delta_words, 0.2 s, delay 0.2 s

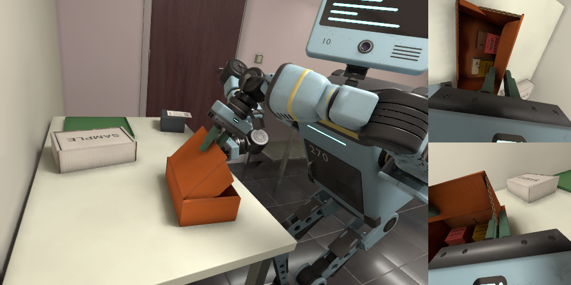R -2 331 708, -93 17 -32, -32 1 95, 2. L 27 273 602, -46 87 -18, -81 -50 -31, 19. Base. Camera 1253, 6 38 92, 99 -16 0

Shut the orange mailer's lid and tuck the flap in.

R right 0 open 12 L left 2 down 2 near 1 tipaway 0 close 1 B500500500
